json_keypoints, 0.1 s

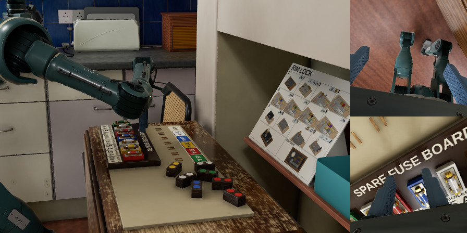R 447 -304 828, 0 0 -100, -85 -52 0, 39. L 311 167 1076, 0 0 -100, 0 -100 0, 110. Base. Camera -702 -1288 1294, 77 57 -27, 60 -80 1
{"right": {"points": [447.2, -304.2, 947.9, 472.6, -288.4, 828.0, 422.2, -319.0, 827.7]}, "left": {"points": [310.8, 167.4, 1196.1, 311.0, 102.1, 1076.3, 310.8, 232.1, 1076.0]}, "base": [0.0, 0.0, 0.000]}

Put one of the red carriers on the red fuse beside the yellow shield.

{"right": {"points": [426.0, -355.6, 947.7, 452.5, -342.7, 827.7, 399.3, -368.3, 827.7]}, "left": {"points": [310.7, 167.3, 1195.9, 310.8, 102.1, 1076.0, 310.6, 232.1, 1075.8]}, "base": [0.1, 0.0, 0.000]}
